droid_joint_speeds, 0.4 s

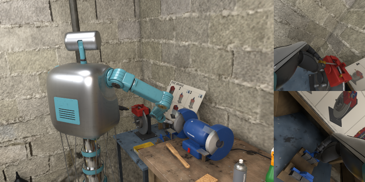R joints 42 54 -83 88 13 -60 104, 440 -394 92, 0 -4 -100, 79 -61 2, 0, tips 15 38 124, 21 53 126, 4 54 125. L joints 22 5 -84 99 -52 -88 166, 385 -73 269, 75 -59 -31, -60 -80 9, 1, tips 15 -35 124, 16 -57 125, 7 -45 63. Torso joints 426. Base. Camera -1051 -917 909, 85 44 -29, 45 -89 -5

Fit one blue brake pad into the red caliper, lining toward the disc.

[0.05, 0.12, 0.04, 0.22, 0.08, -0.12, -0.07, 1.00, 0.000, 0.000, 0.000, 0.000, 0.000, 0.000, 0.000, 0.000, 0.000, 0.00, 0.00, 0.00, 0.00, 0.00, 0.00, 0.00, 1.00, 0.000, 0.000, 0.000, 0.000, 0.000, 0.000, 0.000, 0.000, 0.000, 0.000, 0.000, 0.000, 0.000]
